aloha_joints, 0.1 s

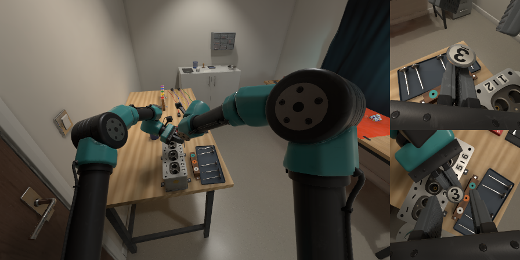R joints -29 35 106 -49 18 -161, 667 46 287, 50 31 -81, 70 -69 17, 40. L joints -3 55 64 49 84 51, 696 64 211, -27 -90 -33, -91 35 -23, 5. Camera 57 -1 737, 81 -1 -59, -1 -100 0
[-0.054, 0.953, 1.115, 0.850, 1.474, 0.888, 0.05, -0.512, 0.612, 1.849, -0.850, 0.314, -2.805, 0.43]

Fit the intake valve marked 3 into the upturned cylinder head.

[-0.054, 0.952, 1.115, 0.851, 1.475, 0.888, 0.00, -0.504, 0.650, 1.830, -0.892, 0.298, -2.767, 0.43]
